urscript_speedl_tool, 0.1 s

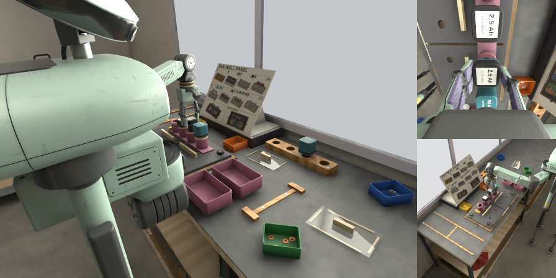R -106 378 1031, 0 100 0, 84 0 55, 51. Base. Camera 514, -3 42 91, 100 7 0

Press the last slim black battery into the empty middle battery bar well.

speedl(in_tool([0.002, 0.004, 0.028, 0.00, 0.00, 0.00]), a=5)
rq_move(167)
set_base([0.000, 0.000, 0.00])
